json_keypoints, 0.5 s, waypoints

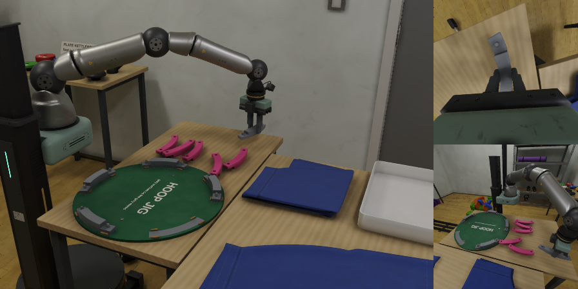R 409 -610 55, 0 0 -100, -24 -97 0, 25. Camera -1066 -1135 685, 83 38 -41, 42 -91 0
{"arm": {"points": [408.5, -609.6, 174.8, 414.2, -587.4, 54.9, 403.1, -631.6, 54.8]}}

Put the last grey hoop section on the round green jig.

{"arm": {"points": [228.2, -614.7, 185.9, 232.1, -604.9, 66.0, 224.8, -624.1, 65.9]}}
